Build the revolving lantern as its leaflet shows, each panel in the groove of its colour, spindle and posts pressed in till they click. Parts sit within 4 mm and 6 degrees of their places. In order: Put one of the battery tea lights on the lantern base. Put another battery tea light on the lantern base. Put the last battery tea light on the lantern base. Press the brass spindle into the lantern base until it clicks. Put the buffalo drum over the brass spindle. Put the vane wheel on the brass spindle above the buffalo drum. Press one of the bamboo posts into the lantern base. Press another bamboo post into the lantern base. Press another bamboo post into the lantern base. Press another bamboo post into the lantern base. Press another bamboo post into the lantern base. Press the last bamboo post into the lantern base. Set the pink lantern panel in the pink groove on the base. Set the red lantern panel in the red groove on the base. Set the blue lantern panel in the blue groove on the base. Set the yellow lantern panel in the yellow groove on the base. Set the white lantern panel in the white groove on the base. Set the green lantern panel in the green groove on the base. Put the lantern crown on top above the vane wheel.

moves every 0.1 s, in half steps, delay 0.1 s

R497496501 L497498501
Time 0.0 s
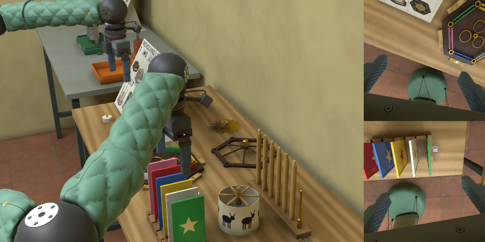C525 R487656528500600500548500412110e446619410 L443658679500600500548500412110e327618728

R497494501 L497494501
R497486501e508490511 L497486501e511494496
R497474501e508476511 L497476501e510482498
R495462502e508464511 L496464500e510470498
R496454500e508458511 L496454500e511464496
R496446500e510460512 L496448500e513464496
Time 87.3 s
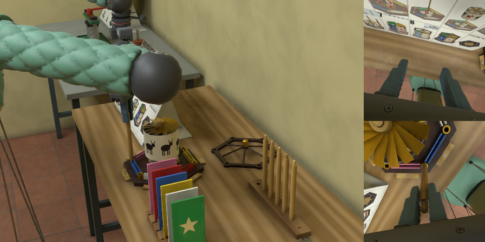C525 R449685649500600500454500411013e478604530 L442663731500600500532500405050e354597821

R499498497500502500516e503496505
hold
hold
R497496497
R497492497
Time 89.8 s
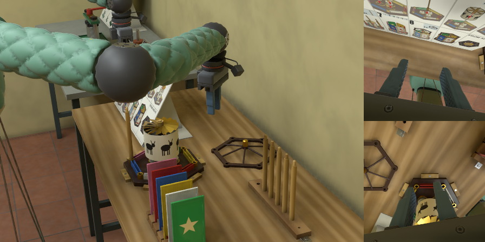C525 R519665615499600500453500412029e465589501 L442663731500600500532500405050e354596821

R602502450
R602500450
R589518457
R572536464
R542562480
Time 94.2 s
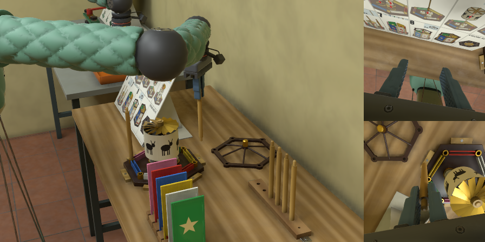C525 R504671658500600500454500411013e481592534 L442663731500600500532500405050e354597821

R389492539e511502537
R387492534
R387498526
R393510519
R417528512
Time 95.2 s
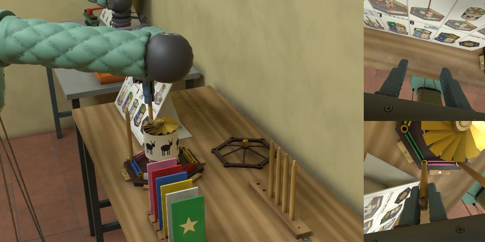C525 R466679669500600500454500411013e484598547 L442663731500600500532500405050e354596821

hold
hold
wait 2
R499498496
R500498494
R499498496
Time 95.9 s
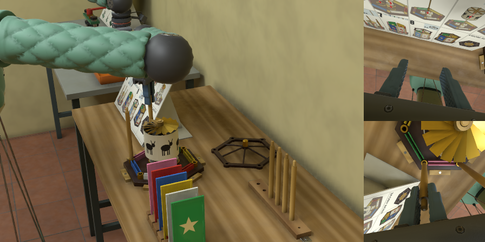C525 R466679669500600500454500411013e484599547 L442663731500600500532500405050e354596821

hold
hold
R499500497
R500504500
R500508500e502502513
R498508499
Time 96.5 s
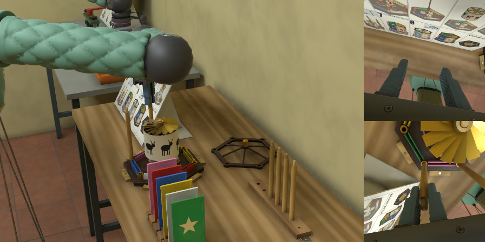C525 R466680669500600500454500411013e484599547 L442663731500600500532500405050e354596821

R498508499
R499508497
R499510497
R499510497
R499510497
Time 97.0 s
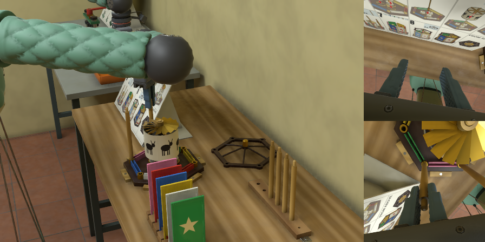C525 R466683669500600500454500411013e484600548 L442663731500600500532500405050e354596821

R499510497
R499508497
R499514497
R499518497
R499522497
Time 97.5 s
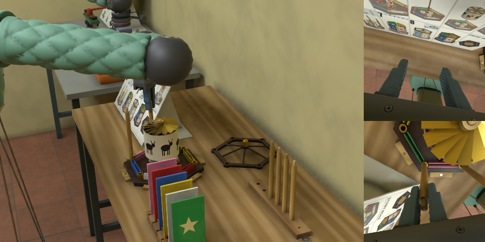C525 R466684669500600499454500411013e484601548 L442663731500600500532500405050e354596821

hold
hold
hold
R499514497
R499508497
R499500497500502500516
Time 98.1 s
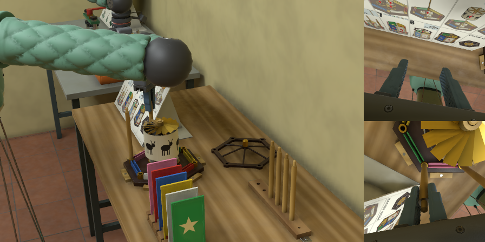C525 R466685669500600500454500411013e484601548 L442663731500600500532500405050e354597821

hold
R499498497
hold
R497492497
R499480497
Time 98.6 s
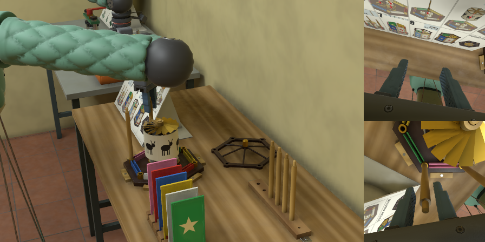C525 R466685669500600499453500412029e484601548 L442663731500600500532500405050e354596821

R499462497
R499436497
R501416496
R516414484
R531434468e494464467
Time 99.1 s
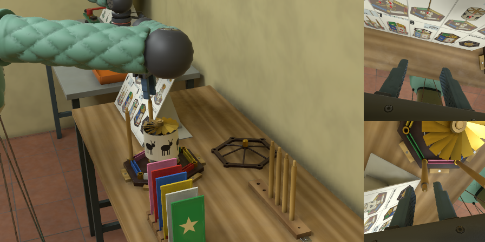C525 R467670668500600500453500412029e484593545 L442663731500600500532500405050e354596821

R555458446e486474443
R572482430e480492435
R583494423e477498432
R583500421e477498434
R581500423
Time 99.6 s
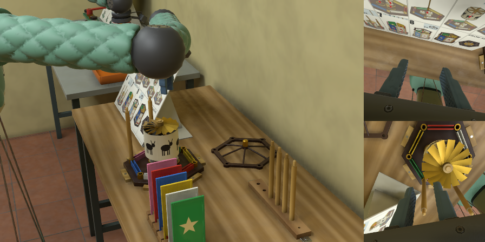C525 R484664654500600500453500411029e480589531 L442662731500600500532500405050e354596821

R581500423500500500500
R585496424
R580500424
R583502423e482500465
R583500421e482498465
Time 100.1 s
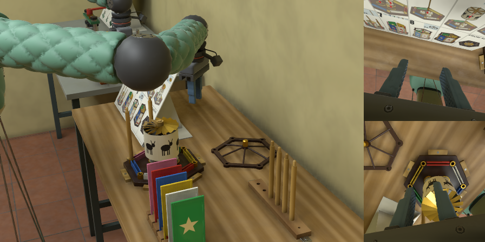C525 R508665632500600500453500411029e471589512 L442663731500600500532500405050e354597821

R583500421e485500474
R580500424e488508479
R582496425e490504484
R581502423e492506487
R583500423e497504495
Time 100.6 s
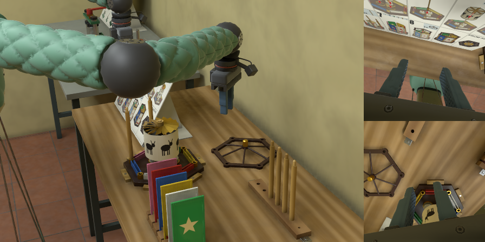C525 R530666612499600500453500411029e466589504 L442663731500600500532500405050e354596821

R582500425e500502500
R582500425
R580500426
R566522435
R552542449
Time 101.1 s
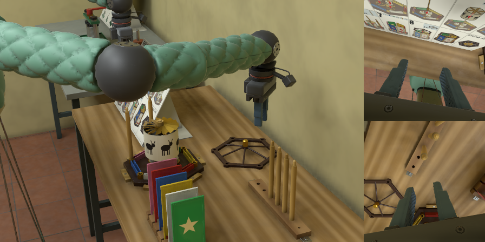C525 R551668593499600500453500412029e465590501 L442663731500600500532500405050e354597821

R529564474
R511576491
R498572499
R496554501
R497536503e515516526
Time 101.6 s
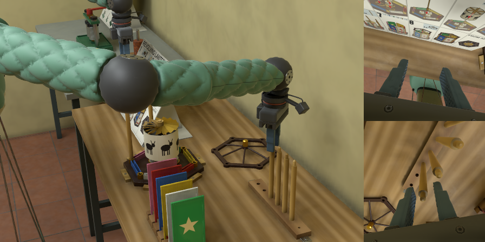C525 R555684589499600500453500412029e466596503 L442663731500600500532500405050e354597821

R495522503
R497508501
hold
hold
hold
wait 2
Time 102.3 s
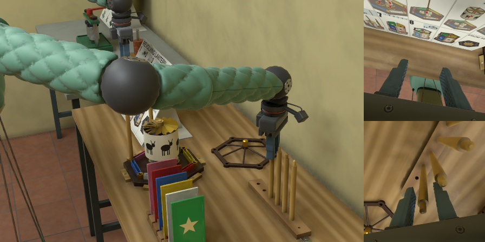C525 R555689589500600500453500412029e466597504 L442663731500600500532500405050e354596821

R495494503
R494494505
hold
R497496501
hold
R498496499500500500471
hold
R497496501
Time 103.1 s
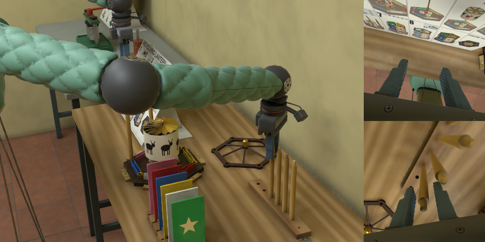C525 R555689590500600500453500412029e466597504 L442663731500600500532500405050e354596821

hold
R497494501
R497480501
R496462501
R484444503
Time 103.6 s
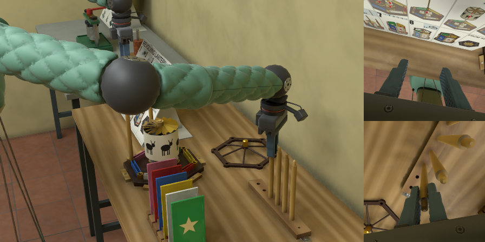C525 R555686590500600500453500412013e466596504 L442663731500600500532500405050e354596821

R467434511
R438440523
R413460531
R394480536e488496484
R389488539e493494489
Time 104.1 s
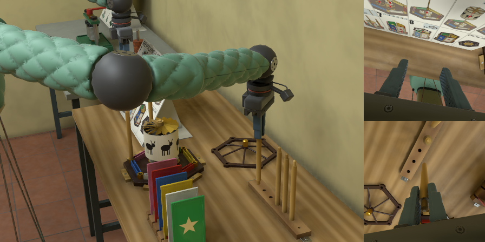C525 R543675594500600500453500412013e463592498 L442663731500600500532500405050e354596821

R389492541
R389492541
R387488540
R385492540
R387492540e506500508
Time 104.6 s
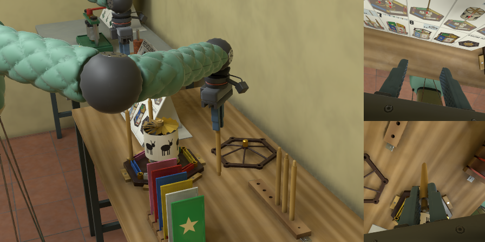C525 R512672605501600500453500412013e458591492 L442663731500600500532500405050e354597821

R385492540
R386490542
R387492540
R389490541
R388492538e521502527
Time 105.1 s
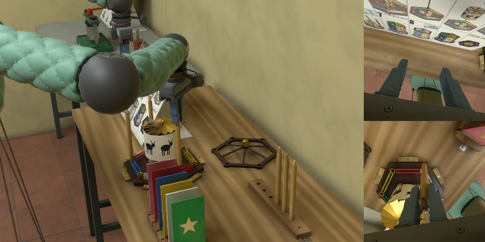C525 R486670614500600500453500412013e459591493 L442663731500600500532500405050e354597821

R392498537
R399506535
R420526529
R451540516
R477540507
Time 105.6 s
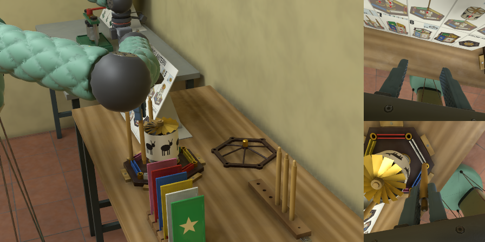C525 R460672623500600500453500412013e464594500 L442663731500600500532500405050e354596821

R491530501
R496516499
R499504497
hold
hold
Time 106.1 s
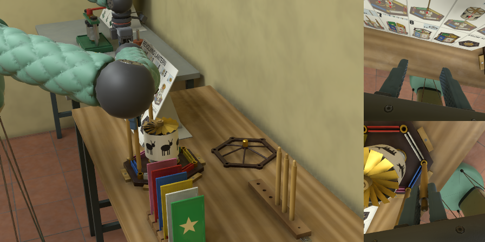C525 R457679624500600500453500412013e464598501 L442663731500600500532500405050e354596821

hold
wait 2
R499498497
hold
hold
R498498499
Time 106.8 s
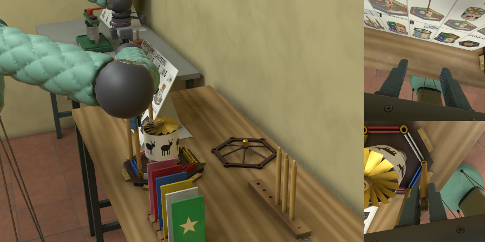C525 R458679624500600500453500412013e464598501 L442663731500600500532500405050e354596821

hold
R498500499
R500504500
R500506500e506502508
R498508499e506502508
R498510499e506502508
R498508499
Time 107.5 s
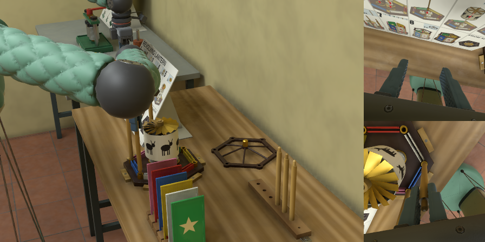C525 R458681624500600500453500412013e465598502 L442663731500600500532500405050e354597821

R498510499
R498510499
R498510499
R498510499
R496510499
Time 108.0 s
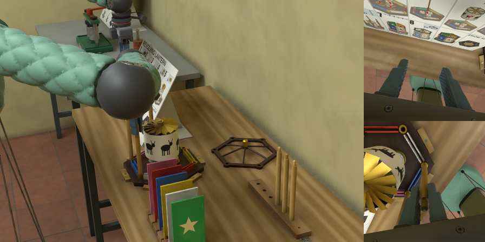C525 R458684624500600500453500412013e465599502 L442663731500600500532500405050e354597821

R496514499
R498518499
R498522499
hold
hold
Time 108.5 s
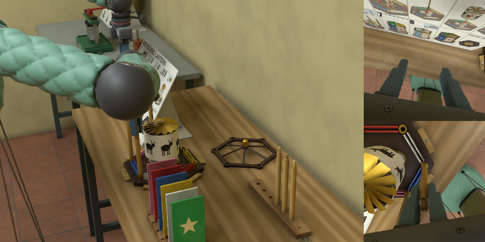C525 R458685624500600500454500411013e465600502 L442663731500600500532500405050e355597821

R498516499500500500500
hold
R498514499
R498506499
R498500499500500500516
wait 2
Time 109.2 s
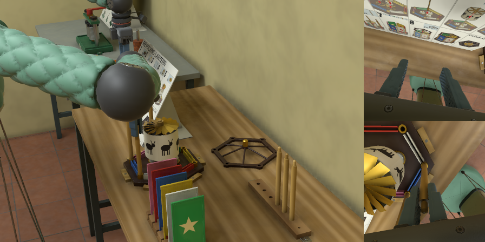C525 R458685624500600500454500411013e465600502 L442663731500600500532500405050e355597821

hold
hold
hold
R498492499
R498478499
R498460499
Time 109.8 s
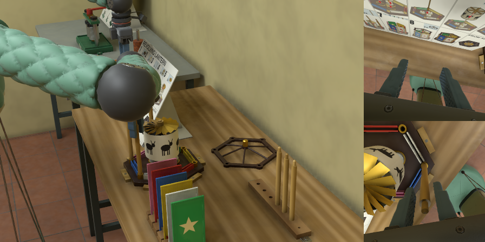C525 R458685625500600500454500411029e465600502 L442663731500600500532500405050e354597821

R498432499
R503412497e499462491
R521416488e493458483
R543436478e488464479
R571464468
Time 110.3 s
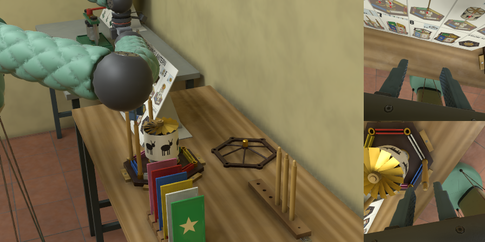C525 R460669624500600500454500411029e463592499 L442663731500600500532500405050e354597821

R595482458
R602496454
R605500451
R603500452e490496486
R600498454e494496492
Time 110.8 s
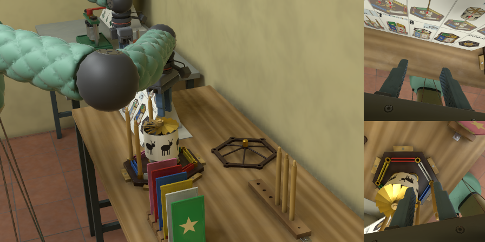C525 R486665612499600500454500411029e456589490 L442663731500600500532500405050e354597821

R605498453e500498500
R600502454e505502506
R605500453e508502509
R602500454e512502514
R604500455e517502520
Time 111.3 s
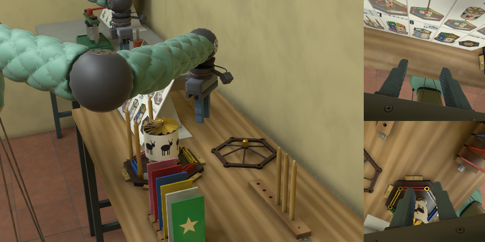C525 R513665600500600500454500411029e456588489 L442663731500600500532500405050e354597821

R602498454
R602498454
R600498456
R602500456
R597506457
